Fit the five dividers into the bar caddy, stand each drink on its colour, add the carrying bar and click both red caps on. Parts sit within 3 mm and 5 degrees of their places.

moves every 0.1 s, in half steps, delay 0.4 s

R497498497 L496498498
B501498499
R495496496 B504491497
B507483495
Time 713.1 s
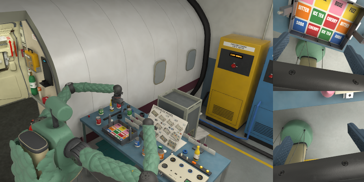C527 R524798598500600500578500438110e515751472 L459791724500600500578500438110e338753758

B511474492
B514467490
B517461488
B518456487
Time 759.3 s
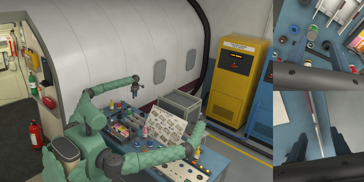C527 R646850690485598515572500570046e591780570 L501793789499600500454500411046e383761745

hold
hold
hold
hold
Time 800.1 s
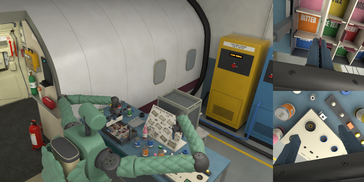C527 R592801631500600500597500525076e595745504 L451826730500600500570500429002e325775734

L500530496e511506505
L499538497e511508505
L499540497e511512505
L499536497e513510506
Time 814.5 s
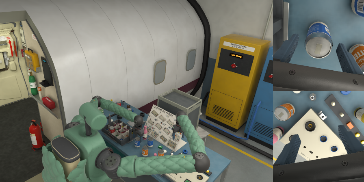C527 R592801631500600501597500525076e594744504 L509841672500600500570500429076e405782743

hold
hold
hold
hold
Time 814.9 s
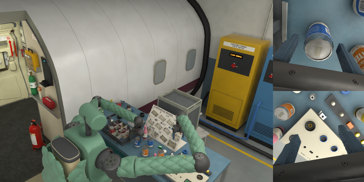C527 R592801631500600501597500525076e594744504 L508843671500600500570500429076e405781743

hold
L496474500500502500492
L496448500
L485420504500506500500
L469400510500512500500
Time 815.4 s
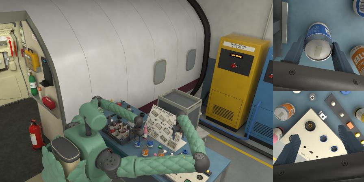C527 R592801631500600501597500525076e594744504 L508843672500600500570500429052e405781743

L445404514500514500500e450456508
L424422516500514500500e430466510
L407440515500514500500e415478507
L398456513500514500500e405488505
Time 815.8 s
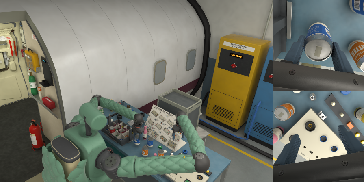C527 R592801631500600501597500525076e594744504 L507833672500600500568500427051e404777743

L393468513500514500500e396494501
L392476519499514502500e389502498
L395486529499514502500e383510491
L396490540500516500500e371510483
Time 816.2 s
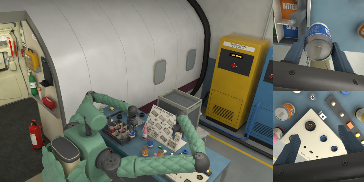C527 R592801631500600501597500525076e594744504 L492816675500600500560500420051e388768745

L405496553500514500500e372516477
L416496569499514502500e377512470
L426500580499514502500e388516466
L438500588502514501500e401512466
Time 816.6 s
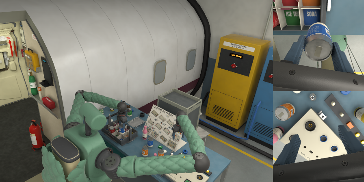C527 R592801631500600501597500525076e594744504 L469811680500600500551500414051e362767744

L444502593502514501500
L448506595500514500500
L451508588502514501500
L453512580502512501500
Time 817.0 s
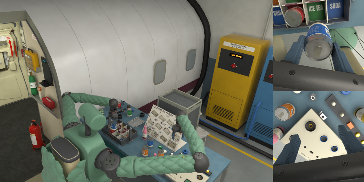C527 R591801631500600500597500525076e594745504 L450811694500600499541499409051e333770737

L460518559502510501500
L472520531502506501500
L486510511500504500500
hold
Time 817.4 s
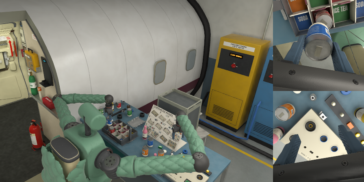C527 R591801631500600500597500525076e594744504 L439812715500600499531499405051e314772729

L502496496
hold
hold
L499496497
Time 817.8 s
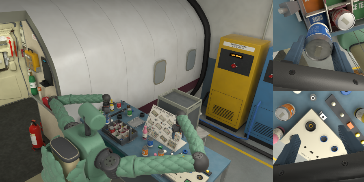C527 R591801631500600500597500525076e594744504 L432817724500600499525500403051e306774724

L500496496
L502496495
hold
hold
hold
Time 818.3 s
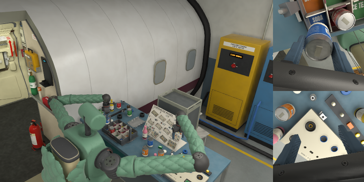C527 R591801632500600500597500525076e594744504 L432817724500600499525499403051e306774724

L499512497
L499532497
L499550497502500501500
L500562496
